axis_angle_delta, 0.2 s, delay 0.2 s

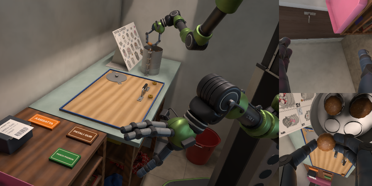R 255 -782 222, 39 11 -92, -86 39 -32, 30, tips 0 -24 145, 12 23 146, -12 24 146. L 565 316 294, 92 19 -34, -33 -6 -94, 126, tips 0 75 145, 12 -74 147, -12 -74 147. Base. Camera 672 670 663, -22 -84 -49, -97 19 12

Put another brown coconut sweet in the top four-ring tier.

right position: 0.0 0.0 -3.6; rotation: -0.15 -0.68 -0.72 0.6; gripper: 1.6; thumb: 0.0 0.7 -0.2; index: 0.0 -0.7 -0.2; middle: 0.0 -0.6 -0.1
base: 0.0 0.0 0.0
